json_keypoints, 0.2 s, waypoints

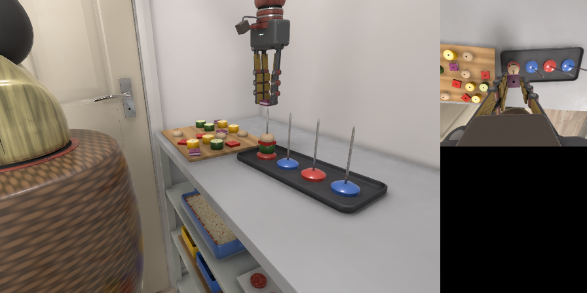R 557 -148 179, 1 0 -100, -25 -97 0, 30. Camera -20 -510 279, 69 65 -33, 68 -74 -3
{"arm": {"points": [555.9, -147.6, 298.9, 562.8, -124.1, 178.8, 550.4, -172.2, 179.0]}}

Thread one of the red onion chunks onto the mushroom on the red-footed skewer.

{"arm": {"points": [556.0, -147.7, 290.3, 562.5, -125.7, 170.3, 550.9, -170.7, 170.4]}}
